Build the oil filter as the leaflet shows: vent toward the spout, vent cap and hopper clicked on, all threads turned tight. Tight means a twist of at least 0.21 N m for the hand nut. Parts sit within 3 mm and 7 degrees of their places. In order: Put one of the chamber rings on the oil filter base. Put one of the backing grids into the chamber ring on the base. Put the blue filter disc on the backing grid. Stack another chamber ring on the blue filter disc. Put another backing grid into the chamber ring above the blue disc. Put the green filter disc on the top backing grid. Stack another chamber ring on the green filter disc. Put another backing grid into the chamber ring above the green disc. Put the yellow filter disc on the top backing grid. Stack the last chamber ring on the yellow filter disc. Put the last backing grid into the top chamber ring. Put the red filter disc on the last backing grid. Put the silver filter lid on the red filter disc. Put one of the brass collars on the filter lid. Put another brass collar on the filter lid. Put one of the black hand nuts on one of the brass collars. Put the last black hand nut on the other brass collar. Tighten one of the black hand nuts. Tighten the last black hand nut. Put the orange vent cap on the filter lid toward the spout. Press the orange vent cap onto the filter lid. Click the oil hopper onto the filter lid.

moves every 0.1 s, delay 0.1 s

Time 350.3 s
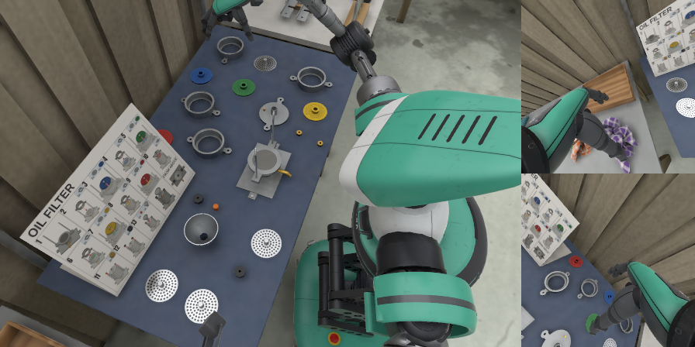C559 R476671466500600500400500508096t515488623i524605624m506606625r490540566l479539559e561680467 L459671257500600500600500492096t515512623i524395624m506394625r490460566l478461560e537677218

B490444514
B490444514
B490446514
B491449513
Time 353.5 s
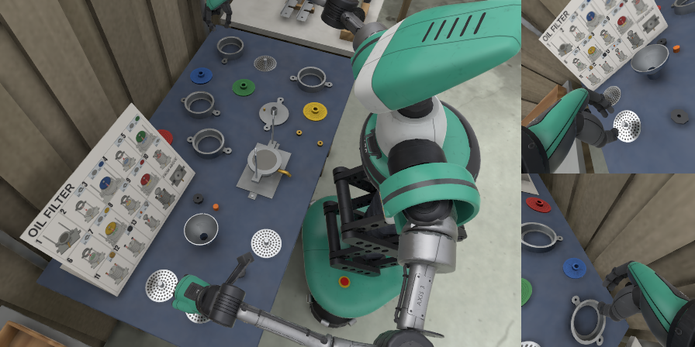C559 R460725543501600500401501483029t515525624i524568625m506569625r490540566l479539559e560690518 L459736308500600500587500451028t515475624i524432626m506432625r490460566l478461560e560690270

R492546517500498500500t500504499i500497499m500496499r500500499 L496526502t500496499i499504499m500504499r500500499l501500499
R496535510t500502500i500499500m500499500r500501500 L499513500500501501500t500499500i500500499m500501500
R498524504t500504499i500498499m500498499r500500499 Lt500499500i500499500
R500512501t500500501i500502500m500501500r500500501
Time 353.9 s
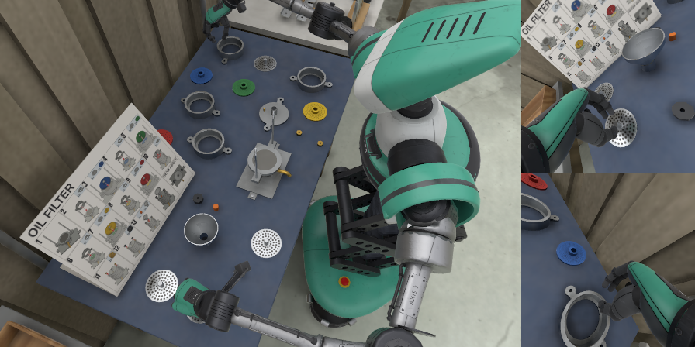C559 R456743550501600499402500480024t515527624i524566625m506566625r490540566l479539559e550696513 L457746309500600500585500447023t515473624i524435625m506435625r490460566l479461559e557694272

Rt500499500
Ri500502501
L500500500
R499500499
R497505497500499500500r500500499
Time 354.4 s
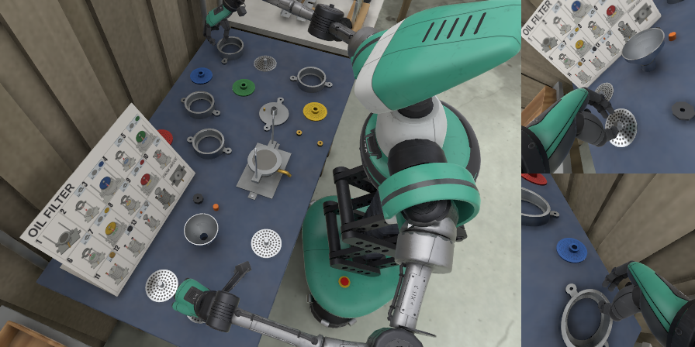C559 R456745550500600500402500480026t515526624i524568625m506567625r490540567l479539559e550697513 L457746309500600500585500447024t515473624i524433626m506434625r490460566l479461559e558694272

R496511494500498500500
R497516495
R499517498
R500514500
